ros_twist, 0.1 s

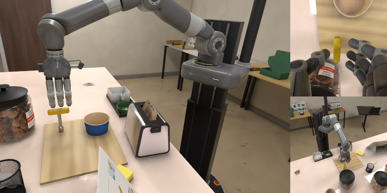R 673 -375 168, 0 0 -100, 52 85 0, 38, tips 0 -32 176, 30 29 178, 0 29 178, -30 29 178. Base. Camera 1087 339 527, -75 -53 -40, -59 80 6

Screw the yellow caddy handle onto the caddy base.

twist: {linear: {x: 0.000, y: 0.000, z: 0.000}, angular: {x: 0.00, y: 0.00, z: 0.00}}
gripper: {position: 0.038}
thumb: {thumb_x: 0.000, thumb_y: 0.000, thumb_z: 0.000}
index: {index_x: 0.000, index_y: 0.000, index_z: 0.000}
middle: {middle_x: 0.000, middle_y: 0.000, middle_z: 0.000}
ring: {ring_x: 0.000, ring_y: 0.000, ring_z: 0.000}
cmd_vel: {linear: {x: 0.000, y: 0.000}, angular: {z: 0.00}}
